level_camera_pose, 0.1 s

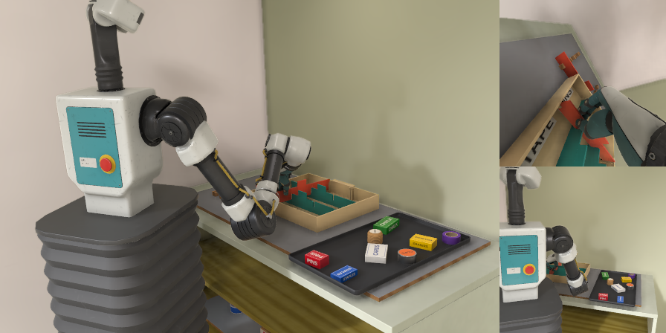R 80 616 1725, 20 93 30, -66 -10 74, 0, tips 15 40 123, 23 53 126, 6 52 125, -10 43 56, -22 41 51. Base. Camera 689, -2 29 96, 100 6 0
R520654681520593530434490574000t500500500i500500500m500500500r500500500l500500500 B500500500

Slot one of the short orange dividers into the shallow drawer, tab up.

R520656681520593530434491575000t506538477i494477488m498480487
